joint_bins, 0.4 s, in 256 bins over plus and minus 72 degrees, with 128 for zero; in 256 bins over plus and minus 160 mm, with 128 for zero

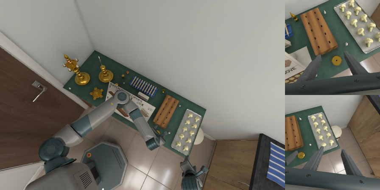R joints 120 39 -119 112 -102 62 -107, 687 -206 340, 49 2 -87, 4 -100 0, 60. L joints 79 19 -93 106 48 -92 100, 658 45 157, 49 12 -86, 22 -98 -1, 78. Torso joints 778. Base. Camera 414 88 1227, 24 25 -94, 87 -49 9

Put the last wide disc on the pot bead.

128 128 128 128 128 128 128 120 119 126 124 120 118 138 124 156 128 128 128 128
